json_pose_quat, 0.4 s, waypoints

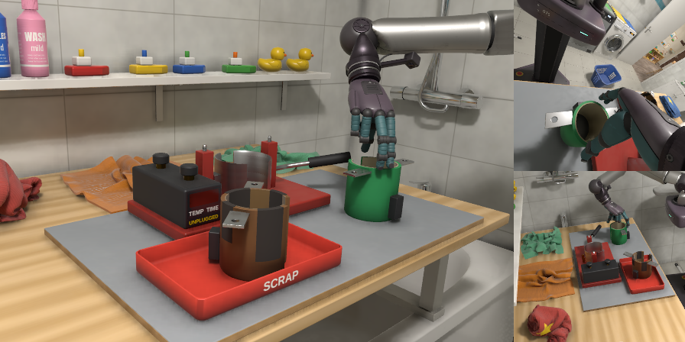R 458 102 129, 0 0 -100, -86 52 0, 96, tips 15 -12 123, 24 106 124, 6 107 125, -10 40 66, -21 39 60. Camera -112 792 324, 78 -57 -26, -59 -81 4
{"arm": {"position": [0.458, 0.102, 0.129], "rotation": [0.001, 0.492, -0.871, 0.001], "gripper": 0.096, "thumb": [0.015, -0.012, 0.123], "index": [0.024, 0.106, 0.124], "middle": [0.006, 0.107, 0.125], "ring": [-0.010, 0.040, 0.066], "little": [-0.021, 0.039, 0.060]}}

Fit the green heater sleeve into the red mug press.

{"arm": {"position": [0.457, 0.102, 0.106], "rotation": [0.000, 0.492, -0.871, 0.001], "gripper": 0.078, "thumb": [0.015, -0.004, 0.125], "index": [0.024, 0.098, 0.126], "middle": [0.006, 0.097, 0.125]}}
